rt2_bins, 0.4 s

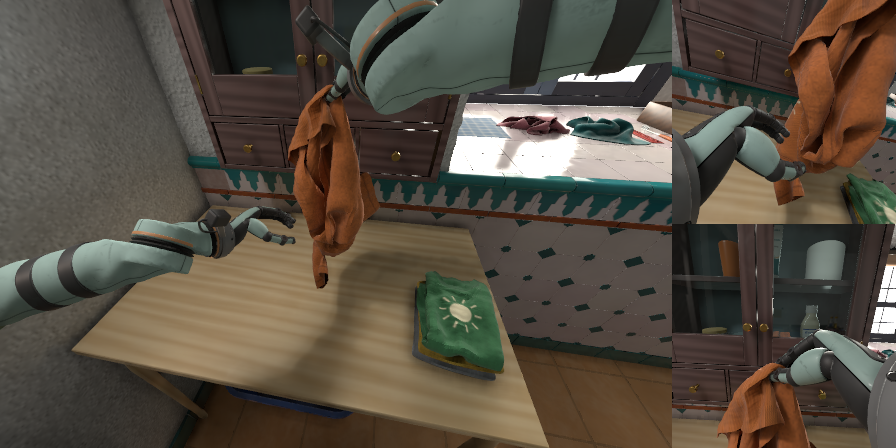R 567 97 1302, 47 65 -61, 88 -31 34, 0, tips 14 34 106, 18 44 106, 4 39 106. L 473 172 1083, 28 -82 -50, -95 -32 0, 40, tips 13 -13 104, 18 -66 105, 4 -66 105. Base. Head 10 33. Camera 141 17 1390, 76 14 -64, 17 -98 -2

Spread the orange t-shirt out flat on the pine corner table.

0 128 128 128 128 128 128 255 128 128 128 128 128 128 128 128 128 135 106 121 129 128 139 127 128 128 128 128 128 128 128 128 128 128 128 128 128 128
